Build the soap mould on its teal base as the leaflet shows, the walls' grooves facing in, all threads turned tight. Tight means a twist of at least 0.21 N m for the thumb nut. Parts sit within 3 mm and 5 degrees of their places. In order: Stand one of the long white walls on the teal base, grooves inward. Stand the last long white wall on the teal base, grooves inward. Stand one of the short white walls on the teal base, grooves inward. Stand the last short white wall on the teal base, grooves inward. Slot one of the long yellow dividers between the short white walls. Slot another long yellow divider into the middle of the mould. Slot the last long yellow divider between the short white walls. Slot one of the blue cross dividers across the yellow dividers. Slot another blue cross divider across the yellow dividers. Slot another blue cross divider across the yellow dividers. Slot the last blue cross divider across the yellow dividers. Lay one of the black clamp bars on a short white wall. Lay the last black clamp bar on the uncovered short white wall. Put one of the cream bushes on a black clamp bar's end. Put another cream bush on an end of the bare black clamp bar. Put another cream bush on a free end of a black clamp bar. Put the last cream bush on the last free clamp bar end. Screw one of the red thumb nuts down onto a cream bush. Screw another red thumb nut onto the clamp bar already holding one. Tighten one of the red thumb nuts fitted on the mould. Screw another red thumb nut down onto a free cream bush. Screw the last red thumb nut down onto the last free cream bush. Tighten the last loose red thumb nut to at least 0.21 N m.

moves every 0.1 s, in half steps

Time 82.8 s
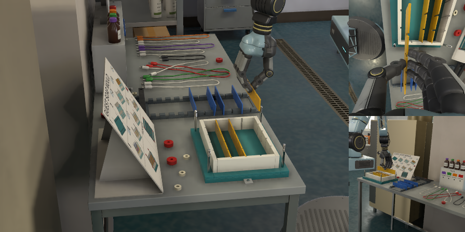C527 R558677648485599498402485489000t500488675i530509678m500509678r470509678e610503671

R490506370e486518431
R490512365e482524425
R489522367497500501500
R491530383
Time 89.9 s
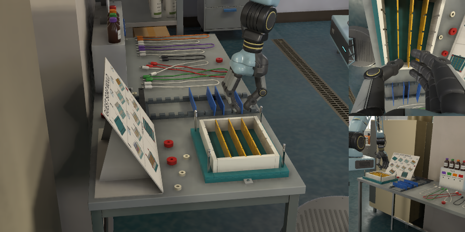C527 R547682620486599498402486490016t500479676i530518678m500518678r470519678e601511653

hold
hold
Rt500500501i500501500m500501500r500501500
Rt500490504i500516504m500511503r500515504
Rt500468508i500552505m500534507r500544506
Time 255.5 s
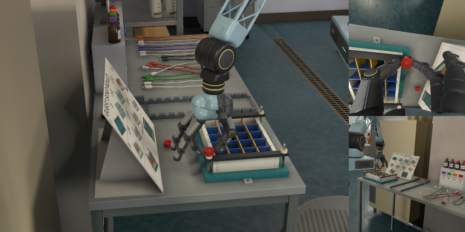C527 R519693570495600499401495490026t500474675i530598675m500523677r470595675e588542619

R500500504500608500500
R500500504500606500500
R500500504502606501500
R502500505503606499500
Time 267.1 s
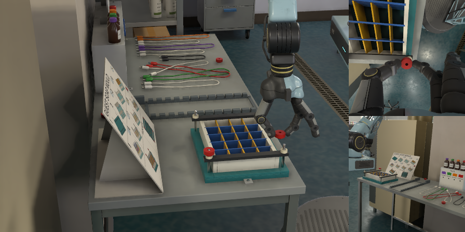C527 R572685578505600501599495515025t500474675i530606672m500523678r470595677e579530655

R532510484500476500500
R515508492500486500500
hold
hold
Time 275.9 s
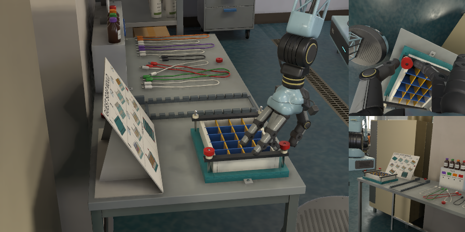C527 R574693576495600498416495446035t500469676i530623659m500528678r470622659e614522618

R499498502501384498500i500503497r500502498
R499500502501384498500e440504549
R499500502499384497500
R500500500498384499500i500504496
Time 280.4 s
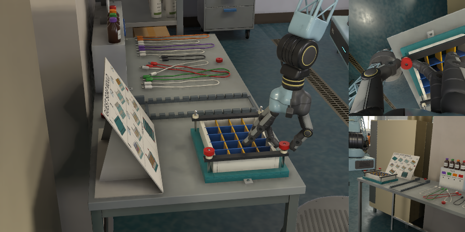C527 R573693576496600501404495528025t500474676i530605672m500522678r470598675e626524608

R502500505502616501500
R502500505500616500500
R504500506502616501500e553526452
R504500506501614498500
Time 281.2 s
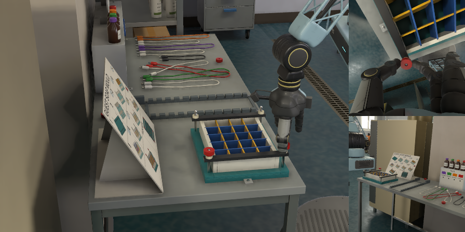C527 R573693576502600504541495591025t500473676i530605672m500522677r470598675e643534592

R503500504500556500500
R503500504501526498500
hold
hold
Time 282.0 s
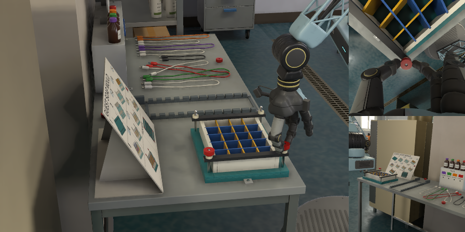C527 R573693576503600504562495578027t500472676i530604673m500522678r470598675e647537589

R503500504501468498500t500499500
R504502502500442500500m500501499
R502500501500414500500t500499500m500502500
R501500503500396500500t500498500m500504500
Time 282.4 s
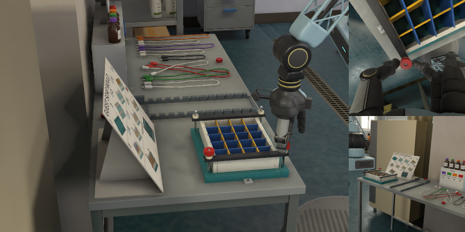C527 R574693576502600505532495595031t500470676i530605672m500524678r470598675e643534592

R502500501500388500500t500498499m500503500
R501500503500388500500
R500498500500386500500
R498498499500384500500t500501500i500509494m500501500r500512493
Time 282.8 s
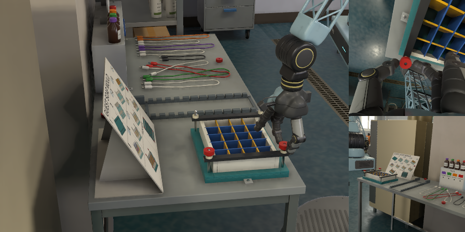C527 R574693576498600505455495589035t500468676i530605673m500527678r470598675e635529599

R498498499500384500500i500515489r500519488
R499498502500384500500i500512492m500501500r500519487
R502498501498384499500m500501500r500513490
R502500501498384499500i500506495r500509492
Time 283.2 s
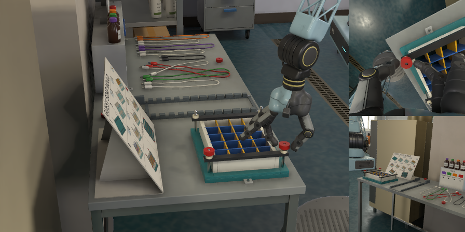C527 R574693576495600502404495528035t500469676i530616664m500528678r470618663e626524608

R498498499500384500500i500508493r500506495
R499498502500382500500r500504496
R500500500501382498500r500503498
R499500502499384497500i500502498
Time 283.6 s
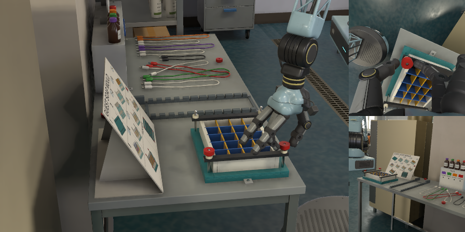C527 R574693576495600498414495448036t500469676i530624658m500528678r470624657e614522618

R499500502498384499500
R499498502498384499500
R499498502500384500500e443508546
R500500500500384500500
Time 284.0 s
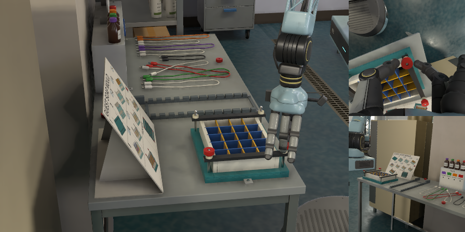C527 R573693576499600495479495402036t500469676i530625657m500528678r470625657e602523628

R502502501500384500500
R499500502501384498500
R497500501501384498500
R498500499500384500500
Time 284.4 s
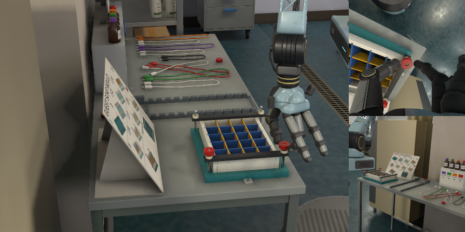C527 R574693576503600497557495418036t500469676i530625657m500528678r470625657e590526638

R502500501498386499500
R502500501498388499500
R499500502500390500500
R498500499500390500500
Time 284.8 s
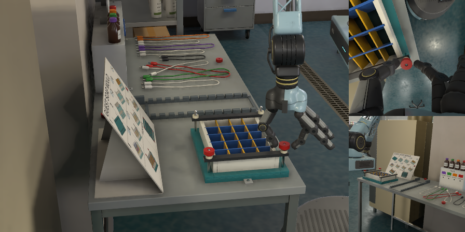C527 R574693576505600499599495484036t500469676i530625657m500528678r470625657e580532646

R501500498500414500500
R500502500500450500500
R502500501500480500500
hold
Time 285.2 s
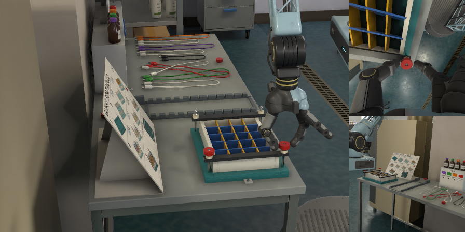C527 R574693576505600501596495526036t500469676i530625657m500528678r470625657e575536650

hold
R499500502
hold
Rt500502500m500499500
R499500502500502500500t500505500m500496500
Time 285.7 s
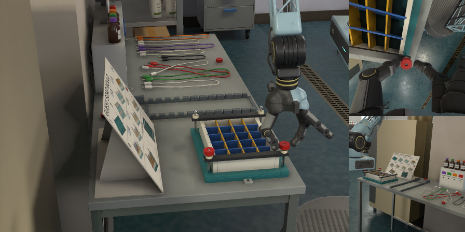C527 R574693576505600501596495526035t500469676i530625657m500528678r470625657e575536650

R500500500500504500500
R500500500500504500500t500504500m500496500
R502500501500510500500t500499500m500496500
R502500501500532500500m500500501
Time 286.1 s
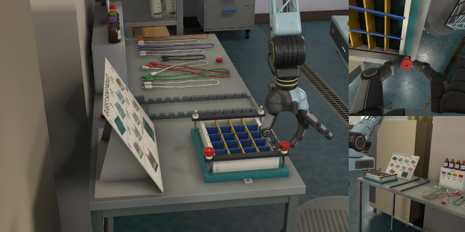C527 R574693576505600501598495520029t500472676i530625657m500524678r470625657e575535650

R502500501500560500500t500506499i500498502m500493498r500498501
R500500500500588500500t500513496i500493506m500485494r500495505
R500498500500604500500t500517495i500493506m500479492r500493506
R500498500500610500500t500515495i500492506r500492506
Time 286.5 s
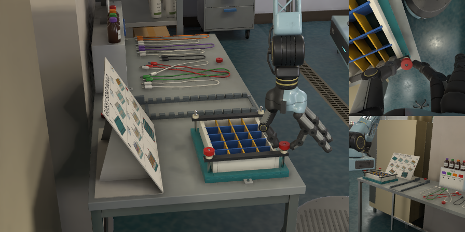C527 R574693576505600498591495460026t500474676i530619662m500523678r470619662e581531645

R500498500500612500500t500515495i500492506m500479492r500492506
R500498500500614500500i500492506r500492506
R500498500500616500500i500492505r500492505e562474452
R500498500500616500500i500492505r500492505
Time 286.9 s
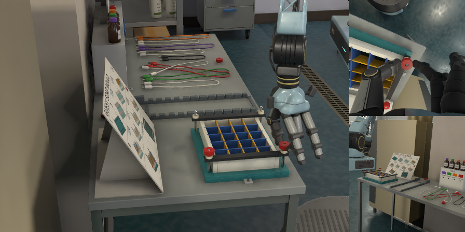C527 R574694576502600495534495406025t500474676i530609669m500523678r470609669e592526636

R500498500500616500500i500492505r500492505
R499498502500616500500i500492505r500492505
R499498502500616500500i500492505r500492504
R499498502500616500500
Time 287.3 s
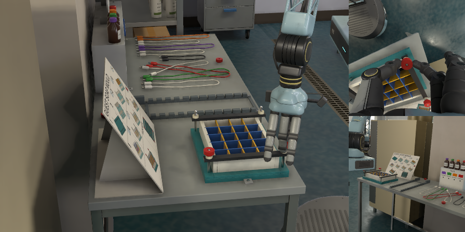C527 R574694576498600495455495411025t500474676i530600674m500523678r470599674e604523627

R499498502502618501500
R498498504502618501500i500499500r500496502
R498498504502616501500
R500498504500616500500
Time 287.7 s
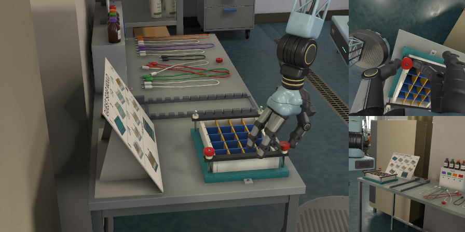C527 R574693576496600498404495472025t500474676i530598675m500523678r470595676e616523617

R500500504500616500500i500498501
R500500504502618501500
R499500506503616499500
R501500507503616499500
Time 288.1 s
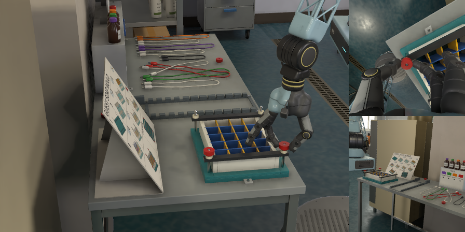C527 R573694576496600502414496551025t500474676i530596676m500523678r470595677e626525607

R501500507502616501500
R504500506502618501500
R504500506502618501500
R504500506501614498500e549530457
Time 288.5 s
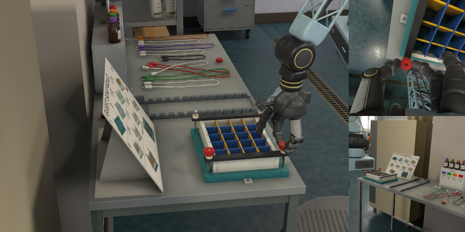C527 R573693576499600505479495598025t500474676i530596676m500522678r470595677e636529598

R504500506501612498500
R504500506501612498500
R505500504503610499500
R505500504503586499500
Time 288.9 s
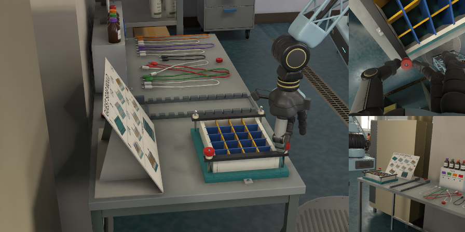C527 R573693576503600504553495585025t500474676i530596676m500522678r470595677e644535591

R505500504502552501500
R505500504500522500500
hold
R503500504501500498500
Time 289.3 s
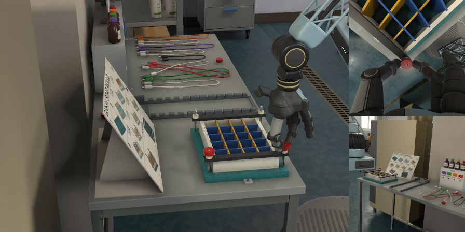C527 R573693576503600503566496575025t500474676i530596676m500522678r470595677e647537589

hold
hold
Rt500510497m500487495
R505500503501494498500t500502499m500497499
Rt500499500m500501500
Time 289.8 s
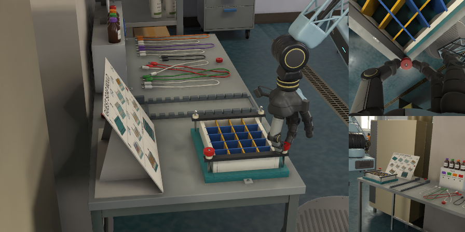C527 R573693576503600504565495576027t500472676i530596676m500523678r470595677e646537589

R504500502500490500500
R504500502500468500500t500500499m500501500
R503500504500440500500t500500499m500501500
R503500504501414498500t500498500m500503500
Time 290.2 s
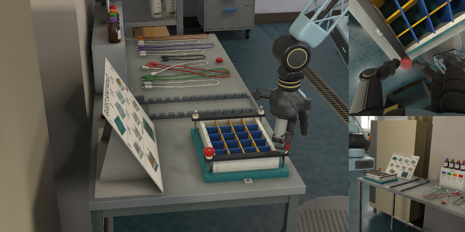C527 R573693576502600504542495591031t500470676i530596676m500524678r470595677e645535591

R501500503500398500500t500498500
R502500501500388500500
R502500501500388500500
R500498500500386500500e462476533
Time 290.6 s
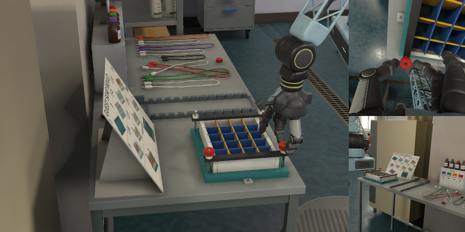C527 R574694576499600505467495594035t500468676i530596676m500527678r470595677e638530597

R500498500500384500500t500501500i500513493m500501500r500514493
R500498500500384500500i500520488r500517491
R499500502500384500500i500520487m500501500r500517490
R497498501498384499500i500515489m500501500r500513491
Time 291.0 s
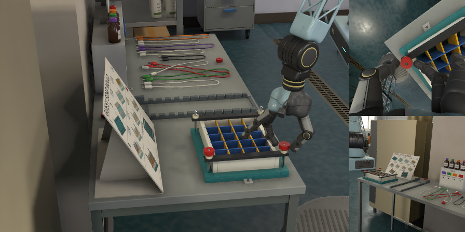C527 R573694576495600503409495540035t500469676i530615665m500528678r470612667e629526605

R500498500498384499500i500511491r500512491
R500498500498384499500r500511491
R500500500500382500500i500505496
R499500502500384500500
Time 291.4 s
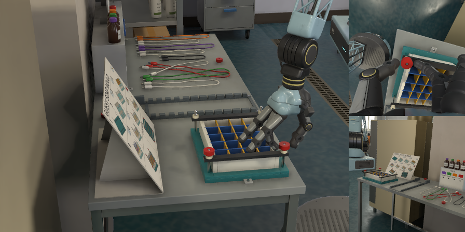C527 R574694576495600498408495460036t500469676i530624657m500528678r470622659e618523615

R499500502500384500500r500503497
R499498502501384498500
R500498500501384498500
R500500500499384497500
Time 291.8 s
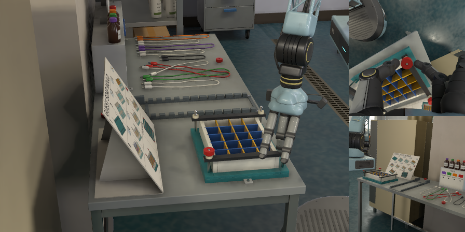C527 R574693576498600496466496406036t500469676i530625657m500528678r470622659e606522625

R500500500498384499500
R499500502498384499500r500504496
R501500503500384500500
R499500502500384500500
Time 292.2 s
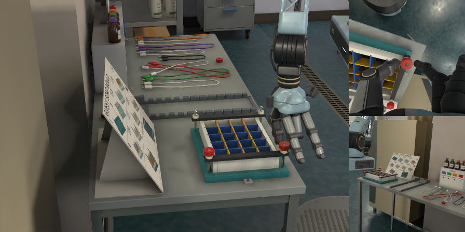C527 R574693576502600496546495411036t500469676i530625657m500528678r470622659e594525635

R500500500500384500500e444524544
R500500500501386498500
R500500500501388498500
R499502502500390500500
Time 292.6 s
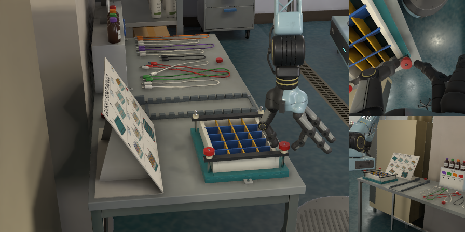C527 R574693576505600499596495471036t500469676i530625657m500528678r470622659e582530644

R499502502500390500500
R500500500500416500500
R500500500500458500500
hold
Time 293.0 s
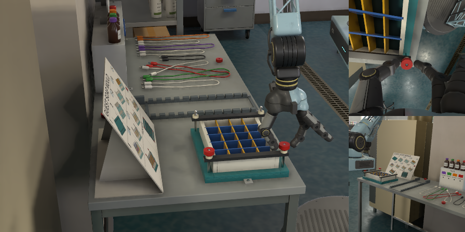C527 R574693576505600501598495518036t500469676i530625657m500528678r470622659e575535649

hold
hold
Rt500502500m500498500r500502498
R500500500500504500500t500505500m500495500
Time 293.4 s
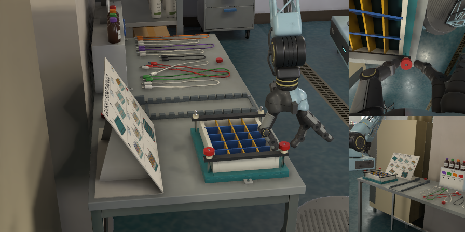C527 R574694576505600501598495518034t500470676i530625657m500528678r470622660e576535649

hold
R500500500500508500500t500501500m500495500r500503497
R502498501498530499500t500499500m500495500
R502498501498558499500t500503499m500496499
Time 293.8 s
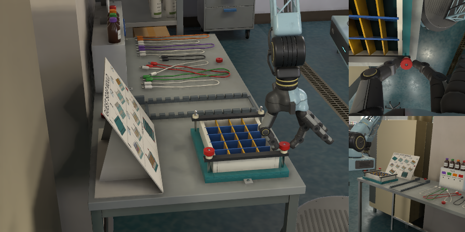C527 R574694576505600500600495504029t500471676i530625657m500523678r470621661e577534648

R500500500500586500500t500510497i500496504m500489496r500501499
R500500500500602500500t500516495i500493506m500482492r500497502
R500500500500610500500t500516495i500493506m500480492r500494505
R500498500500612500500i500492506m500479492r500493505
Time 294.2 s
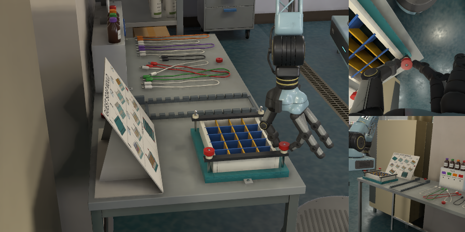C527 R574694576504600497578495438025t500474675i530618662m500523678r470614666e584529642

R500498500501614498500i500492506r500495503
R500498500500614500500i500492506r500496503
R500498500500616500500i500492505r500493504e564478448
R500498500500616500500i500492505r500493504
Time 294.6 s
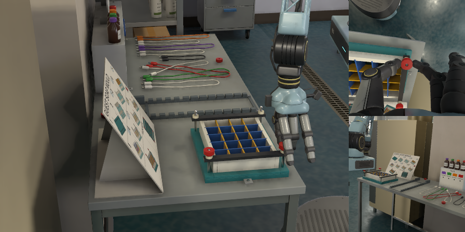C527 R574694576501600495509495401025t500474675i530608670m500523678r470607671e596525633

R499498502500618500500i500493504r500497502
R499500502500616500500i500492504r500496502
R499500502502616501500
R499500502502616501500i500494503r500497501
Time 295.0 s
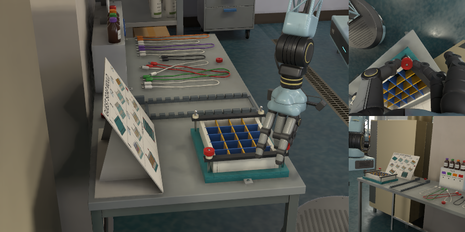C527 R574694576497600496434495425025t500474675i530600674m500523678r470601674e607522623

R498498504502618501500i500494503r500497501
R498498504500618500500r500496502
R500500504500616500500r500495502
R500500504500616500500
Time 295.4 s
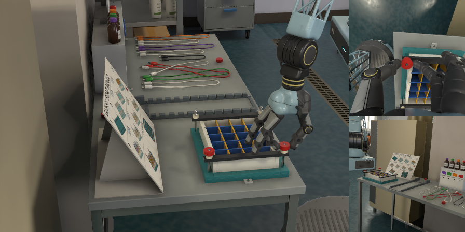C527 R573694576496600499400496498025t500474676i530595676m500523678r470597675e619523613

R500500504502616501500r500497501
R500500504503618499500
R502500505503616499500
R501500507502616501500
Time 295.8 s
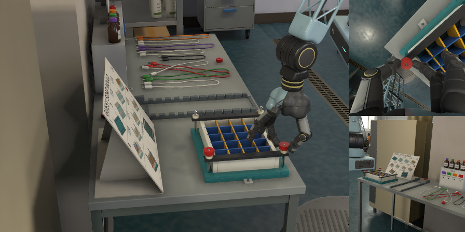C527 R573694576497600503430496571025t500474676i530595676m500522678r470595676e630526604

R504500506502616501500
R504500506502618501500
R504502506501616498500
R504500506501612498500e543532460
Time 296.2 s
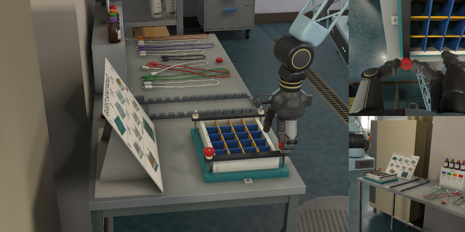C527 R573694576500600505495495600025t500473676i530595676m500522678r470595676e639531596

R504500506501610498500
R505502504503610499500
R505502504503586499500
R505500504502548501500
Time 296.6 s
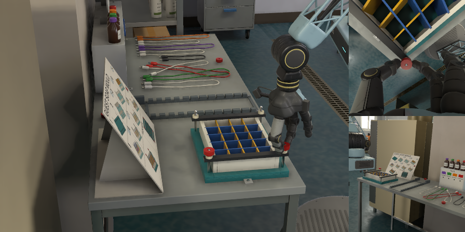C527 R573694576503600504565495575025t500473676i530595676m500522678r470595676e646537589

R505500504500516500500
hold
hold
R500500500500500500500
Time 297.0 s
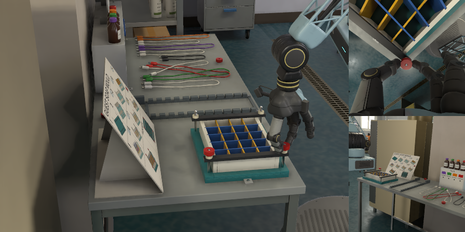C527 R573694576503600503568496573025t500473676i530595676m500522678r470595676e647537589

hold
hold
hold
R504500502501496498500t500512496m500483494
R505500503501494498500t500505499m500493498
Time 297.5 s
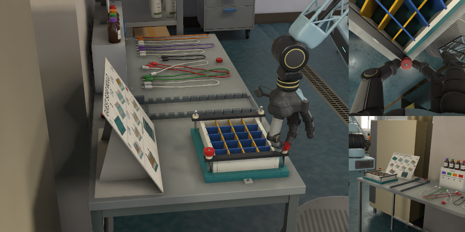C527 R573694576503600503568496573025t500473676i530595676m500522678r470595676e647538589

R505500503501494498500t500499500m500501500
R505500503500490500500
R504502502500468500500m500501500
R501502503500442500500t500500499m500501500
